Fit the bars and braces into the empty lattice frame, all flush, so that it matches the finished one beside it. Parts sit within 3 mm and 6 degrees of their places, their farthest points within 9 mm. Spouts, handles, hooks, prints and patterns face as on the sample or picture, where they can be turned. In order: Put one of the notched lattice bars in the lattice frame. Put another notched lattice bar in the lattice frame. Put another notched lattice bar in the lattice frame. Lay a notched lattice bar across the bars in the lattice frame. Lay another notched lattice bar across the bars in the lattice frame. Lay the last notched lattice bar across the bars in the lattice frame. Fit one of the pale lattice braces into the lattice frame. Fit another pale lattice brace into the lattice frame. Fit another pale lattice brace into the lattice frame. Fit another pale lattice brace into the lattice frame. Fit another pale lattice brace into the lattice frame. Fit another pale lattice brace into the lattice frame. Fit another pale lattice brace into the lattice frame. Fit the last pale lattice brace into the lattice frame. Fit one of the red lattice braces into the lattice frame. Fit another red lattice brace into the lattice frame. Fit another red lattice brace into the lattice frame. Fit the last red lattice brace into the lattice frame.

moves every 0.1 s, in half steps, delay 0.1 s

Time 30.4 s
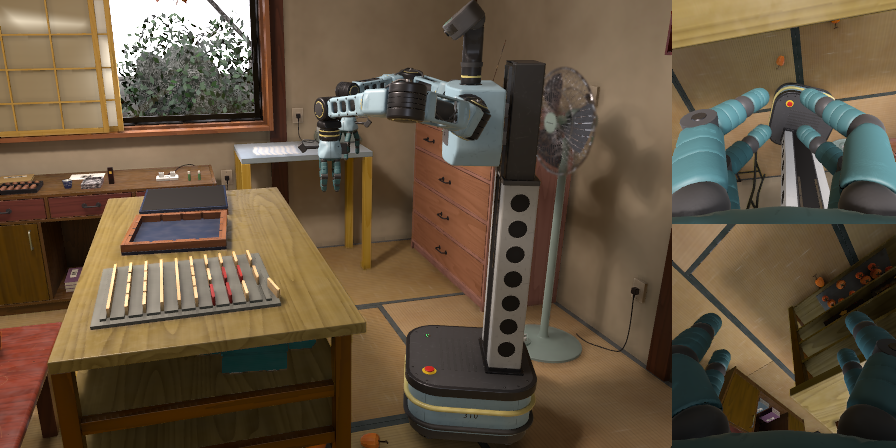C518 R516611785500600500460499408102t518441631i519559631m481559631r481441631e582551828 L499610668500600500493500600025t519521631i519480631m481480631r481520631e546544607

B466539475
B469534478
B473529480
B477525483
B482520487
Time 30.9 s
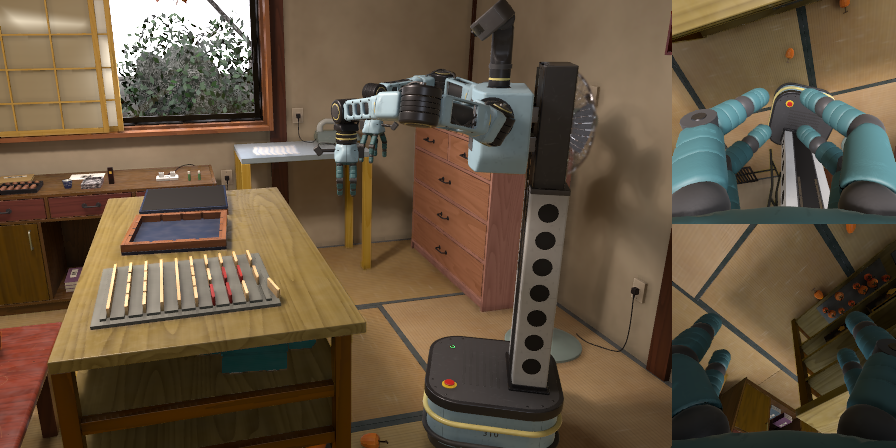C518 R537610772500600500452500412102t518441631i519559631m481559631r481441631e605551810 L509610657500600500502500600025t519521631i519480631m481480631r481520631e550544593

B487514491
B492509494
hold
B500505495
B500511487
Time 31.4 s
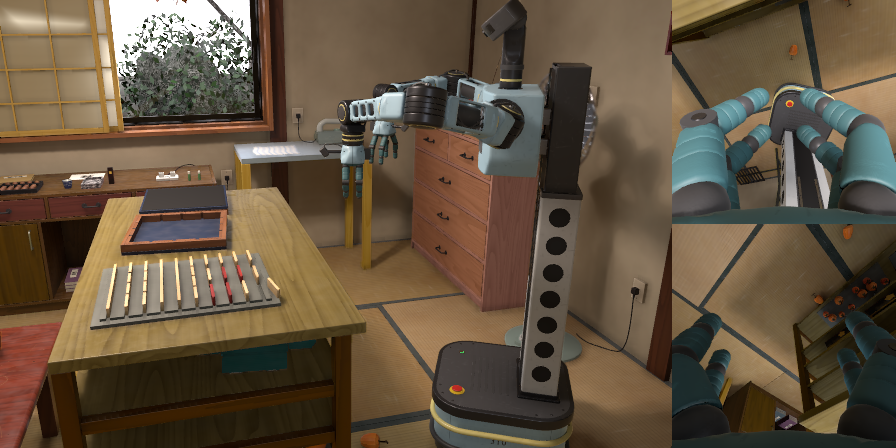C518 R543610768500600500450499413102t518441631i519559631m481559631r481441631e610551805 L512610654500600500504500600025t519521631i519480631m481480631r481520631e551544589

B499520477
R502496493502500499500 B498529468
B498537459
B499544450
B499549443
